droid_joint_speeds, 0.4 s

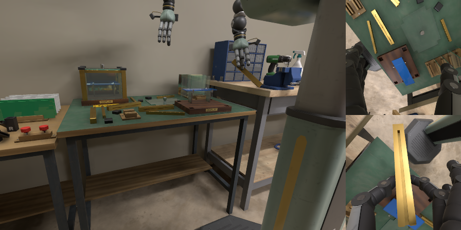R joints 108 41 -119 115 -74 22 22, 405 -213 1016, -29 1 -96, -72 66 23, 17, tips 0 -19 144, 23 78 145, 0 16 146, -23 78 145. L joints 123 13 -129 79 -67 35 -60, 621 136 1138, 2 4 -100, 84 -54 -1, 126, tips 0 76 145, 23 -74 147, 0 -74 147, -23 -74 147. Torso joints 825. Base. Camera -308 513 1027, 87 -40 -29, -41 -91 3

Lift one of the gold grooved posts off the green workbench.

[-0.01, -0.27, -0.13, -0.32, 0.03, 0.40, -1.30, 0.98, 0.000, 0.000, 0.000, 0.000, 0.000, 0.000, 0.000, 0.000, 0.000, 0.000, 0.000, 0.000, 0.00, 0.00, 0.00, 0.00, 0.00, 0.00, 0.00, 0.00, 0.000, 0.000, 0.000, 0.000, 0.000, 0.000, 0.000, 0.000, 0.000, 0.000, 0.000, 0.000, 0.001, 0.000, 0.000, 0.000]
